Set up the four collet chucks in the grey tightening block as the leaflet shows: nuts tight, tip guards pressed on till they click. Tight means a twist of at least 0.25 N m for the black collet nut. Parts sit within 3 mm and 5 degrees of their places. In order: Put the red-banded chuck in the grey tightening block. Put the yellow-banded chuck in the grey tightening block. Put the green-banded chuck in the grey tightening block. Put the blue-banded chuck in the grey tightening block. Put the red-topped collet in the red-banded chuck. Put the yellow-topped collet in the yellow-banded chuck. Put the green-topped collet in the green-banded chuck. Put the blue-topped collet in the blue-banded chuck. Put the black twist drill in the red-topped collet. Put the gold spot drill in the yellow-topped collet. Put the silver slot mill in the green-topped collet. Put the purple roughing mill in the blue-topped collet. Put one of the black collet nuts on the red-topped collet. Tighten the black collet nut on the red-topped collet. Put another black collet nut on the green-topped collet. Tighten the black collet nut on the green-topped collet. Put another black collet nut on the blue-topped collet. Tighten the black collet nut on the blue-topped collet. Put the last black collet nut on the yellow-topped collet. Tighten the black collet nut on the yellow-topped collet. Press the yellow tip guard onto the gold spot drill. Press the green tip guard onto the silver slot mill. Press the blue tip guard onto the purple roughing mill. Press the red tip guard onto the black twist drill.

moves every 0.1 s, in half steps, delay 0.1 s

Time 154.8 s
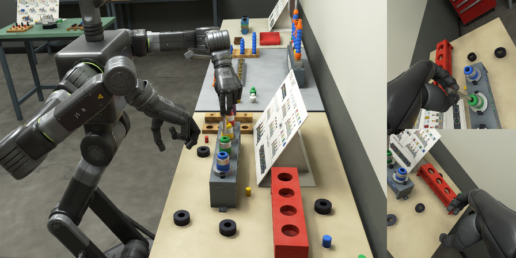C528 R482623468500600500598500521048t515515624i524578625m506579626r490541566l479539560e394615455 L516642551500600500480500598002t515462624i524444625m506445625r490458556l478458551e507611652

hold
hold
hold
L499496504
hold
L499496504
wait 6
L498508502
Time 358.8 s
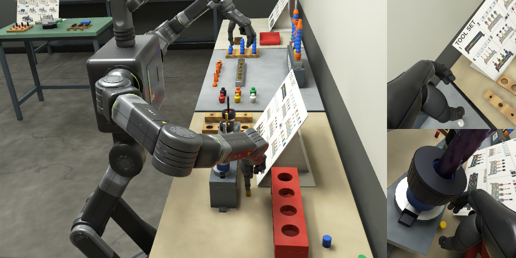C528 R533696528499600499515501599052t515513624i524580626m507580626r490540566l479539559e485618451 L541623673500600500411500546057t515489624i524417626m506417625r490460566l478460559e461617710

R500540498t500504500i500495500m500494500
R500522498t500504500i500494499m500494499
R500508498t500504500i500494499m500494499
Rt500504500i500495500m500495500
Rt500504500m500495500
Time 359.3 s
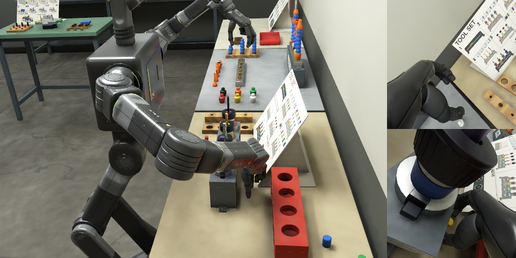C528 R533702528499600499515501599037t515520624i524571625m507571625r490540566l479539559e486621452 L541624673500600500411500546057t515489624i524417626m506417625r490460566l478460559e461617710

Rt500504500i500497500m500495500
Rt500504500i500495500m500495500
Rt500504500m500495500
Rt500504500i500496500m500495500
Rt500504500i500495500m500495500
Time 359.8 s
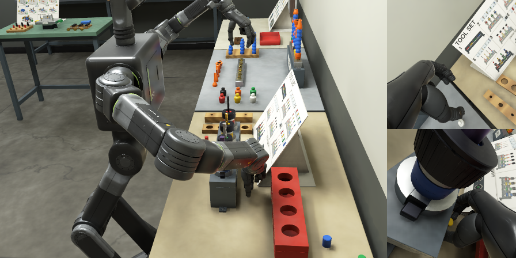C528 R533702528499600499515501599023t515526624i524564625m507562625r490540566l479539559e486621452 L541624673500600500411500546057t515489624i524417626m506417625r490460566l478460559e461617710

R500500498t500504500i500495500m500495500
Rt500505500i500495500m500495500
Rt500505500i500495500m500495500
Rt500505500i500495500m500495500
Rt500501500i499499500m500499500
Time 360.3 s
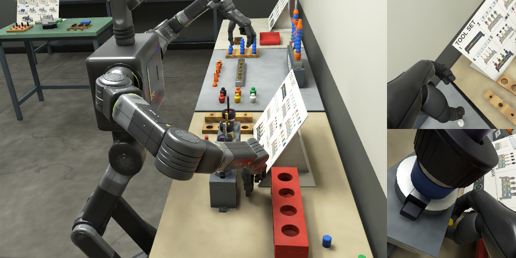C528 R533703528499600499515501599011t515531625i524558626m507556626r490540566l479539559e486621452 L541624673500600500411500546057t515489624i524417626m506417625r490460566l478460559e461617710

Rt501507498i499498499m499498498r500500499l500500499
Rt501513496i499495498m499496497r500500497l500500497
Rt501515495i499493497m499494497
Rr500500497l501500497
Ri498491497m500493497r500500497
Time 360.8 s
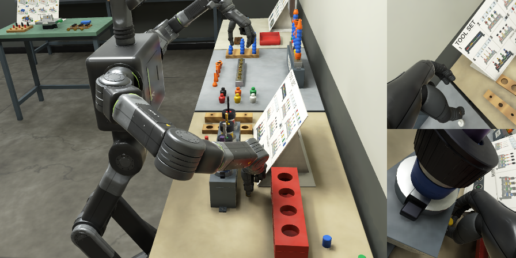C528 R533703528499600499515501599008t515534624i524558625m506555625r490540563l479539557e486621452 L541624673500600500411500546057t515489624i524417626m506417625r490460566l478460559e461617710

R500486498r500500497l501501498
R500462498r500500497l500500498
R500432502
R499408506t501514496i498492497r500501497l500500498e490452487
R494396515e497446494
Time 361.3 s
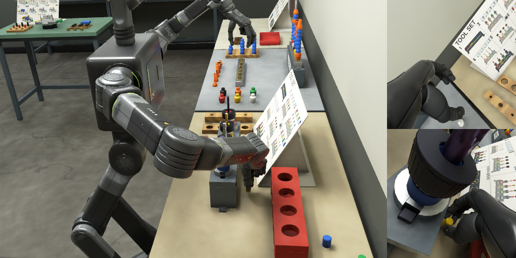C528 R533694528500600499515501599008t515533624i524557625m506554625r490540559l479540554e484615450 L541624673500600500411500546057t515489624i524417626m506417625r490460566l478460559e461617710

R491390525e502446500
R489392540m500494498r500501498l500501499e508450503
R487396552e516450512
R480406565e525450521
R478412578m499494497r499501499l500501499
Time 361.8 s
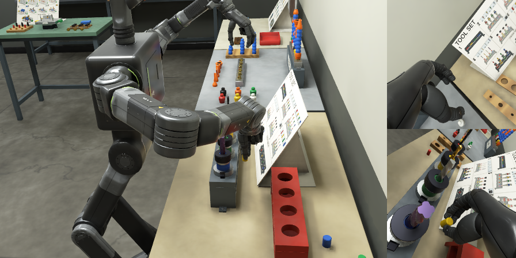C528 R531668537500600499515501599008t515533624i524557625m507554625r490542556l478541552e487602452 L541624673500600500411500546057t515489624i524417626m506417625r490460566l478460559e461617710

R475422586
R474432592
R474438594e548448558
R472442594502500500500e545442567
R475446588
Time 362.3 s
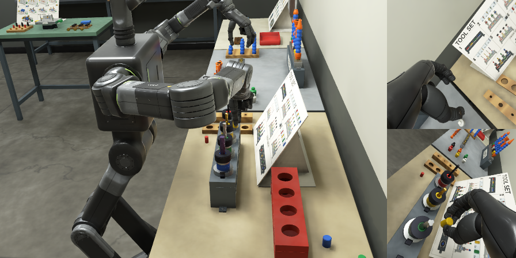C528 R525650560499600499515501599008t515533624i524557625m506554625r490542556l478542551e498589465 L541623673500600500411500546057t515489624i524417626m506417625r490460566l478460559e461617710

R476452578
R482468561
R487490540
R494506519
R499506504
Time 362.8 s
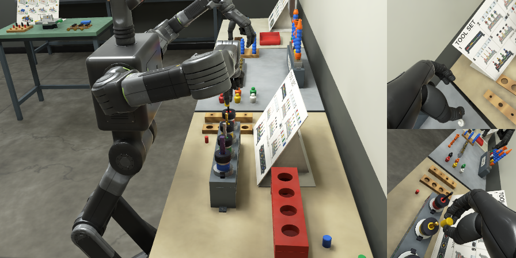C528 R520643576500600499515501599008t515533624i524557625m506554625r490542556l478542551e504583476 L541624673500600500411500546057t515489624i524417626m506417625r490460566l478460559e461617710

hold
hold
hold
hold
hold
hold
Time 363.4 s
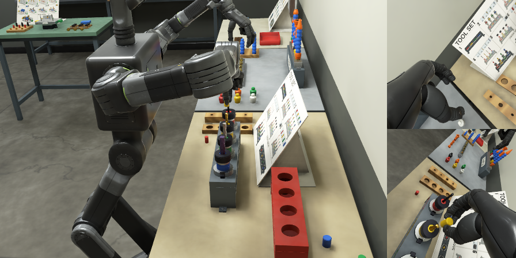C528 R520643577500600500515500599008t515533624i524557625m506554625r490542556l478542551e504583476 L541624673500600500411500546057t515489624i524417626m506417625r490460566l478460559e461617710

R497508496504500499500
R495518495508500499500
R495524495
R497522494
R499518496
R500514498
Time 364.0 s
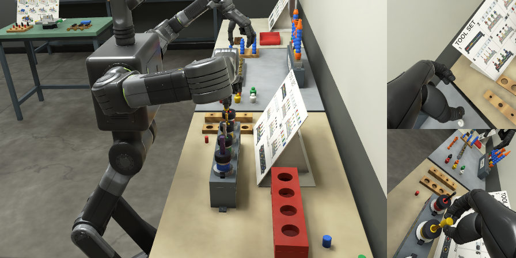C528 R520648576500600503515497599008t515533624i524557625m506554625r490542556l478542551e505587474 L541623673500600500411500546057t515489624i524417626m506417625r490460566l478460559e461617710

R500510500e503496506
R500510498
hold
hold
hold
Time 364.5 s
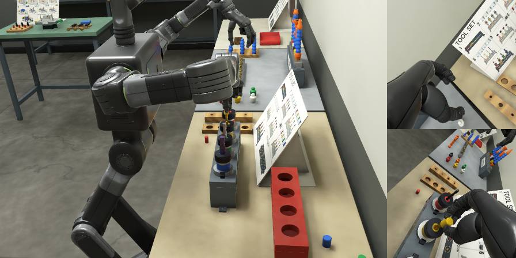C528 R520651576500600503515497599008t515533624i524557625m506554625r490542556l478542551e505587475 L541624673500600500411500546057t515489624i524417626m506417625r490460566l478460559e461617710

R498512498t500516495i498490497m500493497r500501500
R498526498t501523491i497487495m500490495
R498528498t502524490i497486494
R500518498m499489494
R500512498
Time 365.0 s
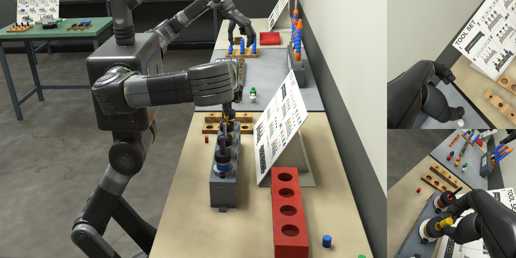C528 R520655576500600503515497599007t514534624i524557625m507554625r490543556l478542551e506589475 L541624673500600500411500546057t515489624i524417626m506417625r490460566l478460559e461617710

R498510498
R497510496
R497512496
hold
hold
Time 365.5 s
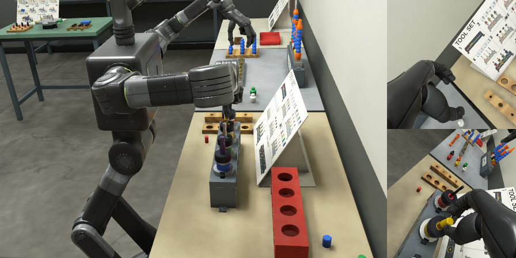C528 R520656576501600504515496599007t514533624i524557625m507554625r490543556l478542551e506590475 L541624673500600500411500546057t515489624i524417626m506417625r490460566l478460559e461617710

hold
R497506496t501512497i499493498m499495498
R497504496t500500501i500499500m500499500
R497500496t500499500i500501500m500501500
R499498496t500499499i499502500m500502500
R499494496t500499499i500502500m500503500
R500488498t500498500i500503500m500503500
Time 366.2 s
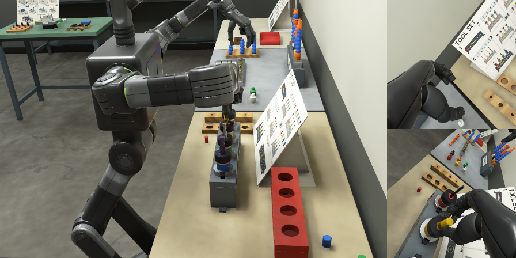C528 R520656576500600503515497599012t514531624i524560626m507556625r490543556l478542551e506590475 L541624673500600500411500546057t515489624i524417626m506417625r490460566l478460559e461617710

R500470498t501492500i500509499m500513500r500498504l500499503
R501452496t501487500i500514499m500517500r500499503
R510452481500508500500t501489500i500513500m500515500r500498506l501498506e482474484
R519466463500514500500t500495500r500499505e474478473
R534494439500524500500r500500504l500500503
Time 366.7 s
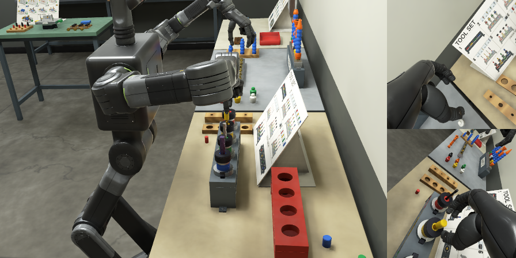C528 R521648574500600503518497598041t515519624i524574625m507574625r490541561l478540556e502586472 L541624673500600500411500546057t515489624i524417626m506417625r490460566l478460559e461617710

R546514419500530500500r500500502l500500502
R554526406500536500500r500500502
R556530404500536500500
R558530402498538500500r500500502l501500501e457516453
R558530402498538500500e458512459
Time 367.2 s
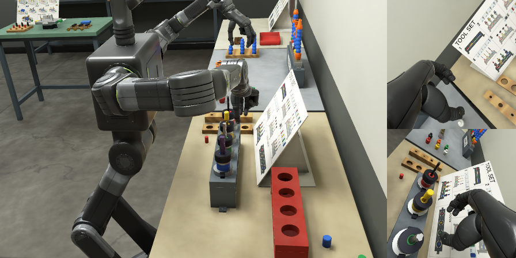C528 R533653554501600503544497590042t515518624i524575625m507576625r490541565l478539559e492590458 L541623673500600500411500546057t515489624i524417626m506417625r490460566l478460559e461617710

R558530402498538500500e461514463
R558530402500538500500e463518467
R556530402500538500500e466518470
R555530400498538500500e471516476
R557532400498538500500e477518481
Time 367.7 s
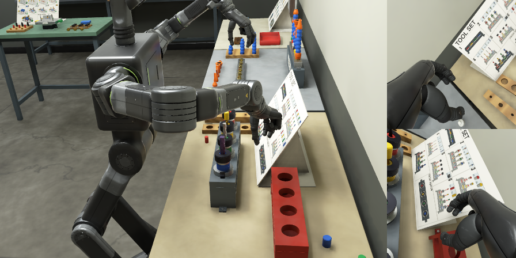C528 R547660530501600502570498571042t515518624i524575625m507576625r490541566l479539559e483594450 L541624673500600500411500546057t515489624i524417626m506417625r490460566l478460559e461617710

R558530402498538500500e482518484
R558530402498538500500e487512490
R558530402498540500500
R558530402500538500500
R558530402500538500500
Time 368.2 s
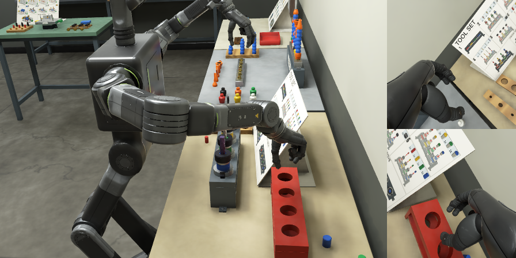C528 R561668506500600501590499544042t515518624i524575625m507576625r490541566l479539559e480598448 L541624673500600500411500546057t515489624i524417626m506417625r490460566l478460559e461617710

R558530402500538500500
R558530404498538498500e515508508
R556530404498538498500
R556528402498538500500
R556530402498538500500
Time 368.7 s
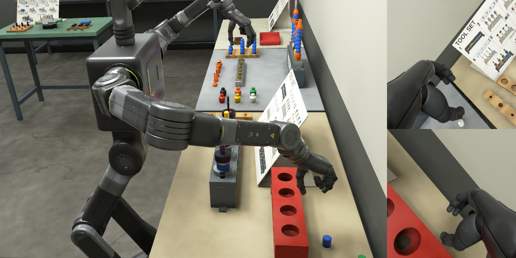C528 R576676481500600501599500513042t515518624i524575625m507576625r490541566l479539559e483602450 L541623673500600500411500546057t515489624i524417626m506417625r490460566l478460559e461617710

R558530404498538500500
R558530404498538500500
R558530404498538500500
R553536410498536498500
R544544424498530498500
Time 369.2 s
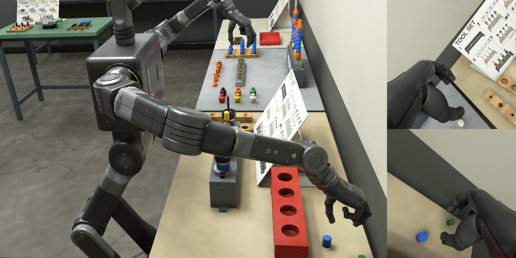C528 R590684457499600500598501481042t515518624i524575625m507576625r490541566l479539559e493610457 L541624673500600500411500546057t515489624i524417626m506417625r490460566l478460559e461617710

R529550448498520498500e538544541
R515548474500510498500e526536531
R505530491500504498500
R500512498
hold
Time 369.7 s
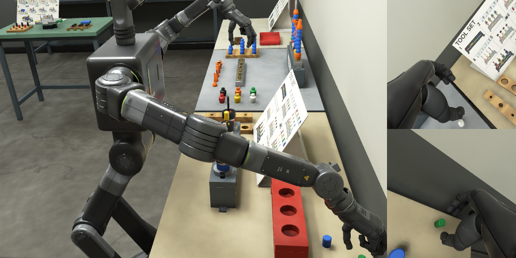C528 R595694448500600500595500468042t515518624i524575625m507576625r490541566l479539559e499618463 L541624673500600500411500546057t515489624i524417626m506417625r490460566l478460559e461617710

hold
hold
R502514500t500504500i500495500m500496500
R506532499
R506542499t500504500i500495500m500496500
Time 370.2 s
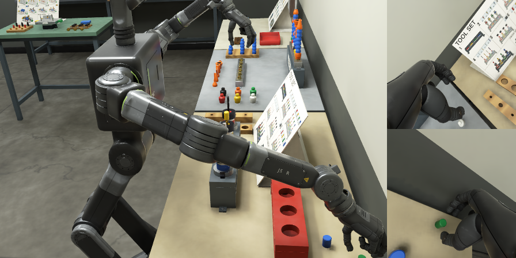C528 R596698448500600500595500468035t515522624i524571625m507572625r490541566l479539559e500620465 L541624673500600500411500546057t515489624i524417626m506417625r490460566l478460559e461617710

R504538499t500503500i500495500m500496500
R500524500t500503500i500496500m500496500
Rt500503500i500495500m500496500
R498498498t500503500i500495500m500496500
Rt500503500i500495500m500496500
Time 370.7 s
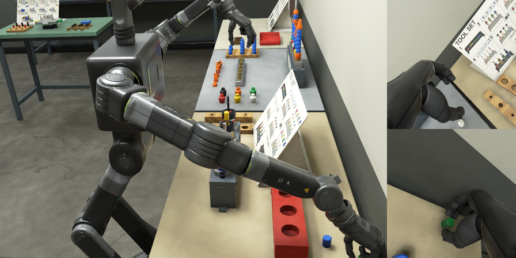C528 R596703448500600500595500468025t515525624i524564625m507567625r490541566l479539559e502625468 L541624673500600500411500546057t515489624i524417626m506417625r490460566l478460559e461617710

Rt500503500i500495500m500496500
Rt500503500i500495500m500496500
Rt500503500i500495500m500496500
Rt500504500i500495500m500496500
Rt500504500i500495500m500496500
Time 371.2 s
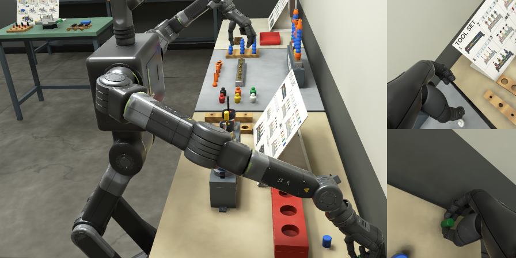C528 R596703448500600500595500468015t515529624i524557626m507560625r490541566l479539559e502625468 L541624673500600500411500546057t515489624i524417626m506417625r490460566l478460559e461617710

Rt500499500i499500500m500495500
Rt500503499i499498499m500499499
Rt501509497i499495498m499498498r500500498l500500499
Rt501513497i499494498m499498498r500500497l500500497
Rt501511498m500497499r500500497
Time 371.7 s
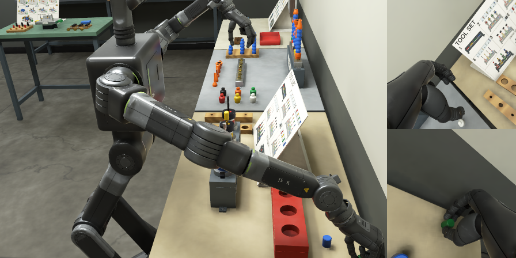C528 R596703448500600500595500468012t515531624i524556625m506559625r490541564l479539558e502625468 L541624673500600500411500546057t515489624i524417626m506417625r490460566l478460559e461617710

Rm500496499r500500497l501500497
R498484500m500495498r500500497
R496462503r500500497l501501498
R488436516500502500500t501510497i499494498r500500497l500500498
R470422536500506500500l500500498e472414453
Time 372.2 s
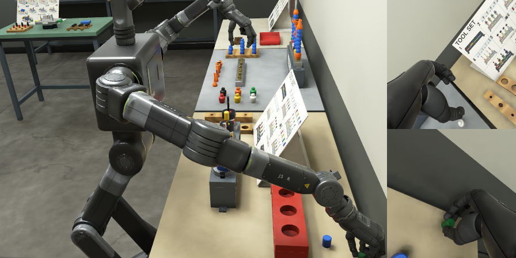C528 R596696450500600500595500468011t515531624i524555625m506559625r490541560l479540554e500619464 L541624673500600500411500546057t515489624i524417626m506417625r490460566l478460559e461617710

R449424559500510500500t501511497m500495498r500501497l500500498e461410449
R435436575500512500500t501513496i498493497m500494497l500501498e453432452
R431448586500512502500e455454462
R431450588500512502500r500501499l500501499e462456473
R429452590500512502500i498494498l500501499
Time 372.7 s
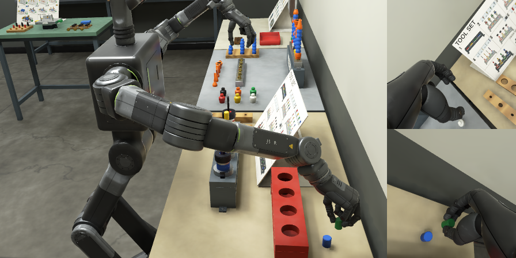C528 R582681468500600499591499459011t515531624i524555625m507559625r490542557l478541551e489603454 L541623673500600500411500546057t515489624i524417626m506417625r490460566l478460559e460617710

R429454590502514502500
R431452590502514502500r499501499
R429452588500514502500
R429452588500512502500e503470508
R431452590500512502500e512464517
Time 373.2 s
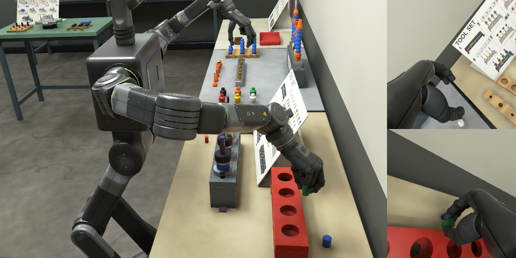C528 R564669490500600499586499449011t515532624i523555625m507559625r490543556l478542551e486596452 L541623673500600500411500546057t515489624i524417626m506417625r490460566l478460559e461617710

R431452590500512502500e519464524
R431454590500514502500e524468527
R429452590500514502500e529466535
R429452590500512502500e534464542
R429452590500512502500e539462553
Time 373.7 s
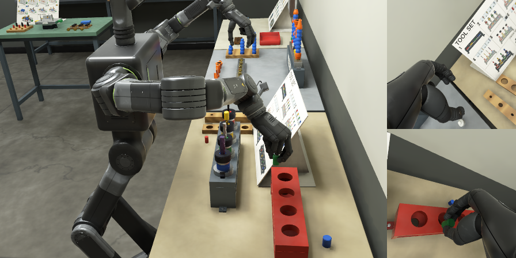C528 R548658512501600499580499440011t515532624i523555625m507559625r490543556l478542551e492587459 L541624673500600500411500546057t515489624i524417626m506417625r490460566l478460559e461617710

R431452590501512504500e541450565
R429452590501514504500e540444575
R429452590500514502500e539448582
R429454590500512502500e536456586
R431452588500512502500e527446595
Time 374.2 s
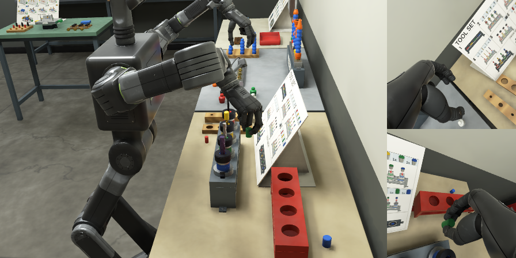C528 R531646534501600499573499431011t515532624i523555625m507559625r490543556l478542551e501575477 L541624673500600500411500546057t515489624i524417626m506417625r490460566l478460559e461617710

R434456583501512504500e513432601
R440458577501512504500e499426599
R452474561500508502500e498450579
R467496541500506502500e505478556
R482508518
